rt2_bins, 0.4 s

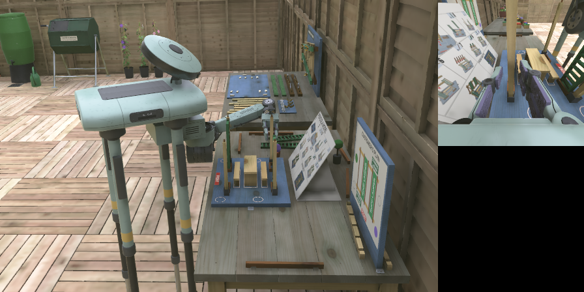R 635 133 162, -40 -88 -26, -91 41 0, 33. Base. Camera -282 -1649 962, 31 87 -39, 93 -36 -4

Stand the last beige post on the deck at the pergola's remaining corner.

0 134 138 182 116 133 160 254 128 128 128
